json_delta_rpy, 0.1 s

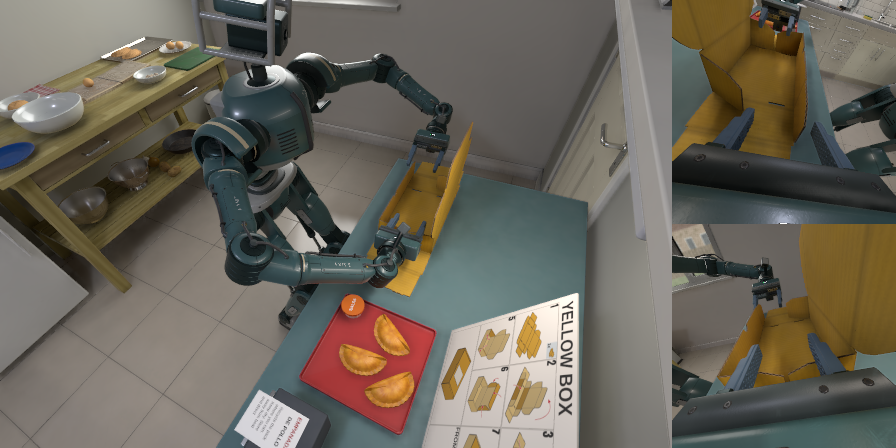R 496 -69 76, 1 99 -16, 100 -1 1, 65. L 443 223 48, -2 -90 -43, -100 2 1, 80. Base. Camera 649 -699 755, -36 58 -73, 89 46 -7

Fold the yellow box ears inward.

{"left": {"position": {"x": 15.1, "y": -3.7, "z": -1.6}}}
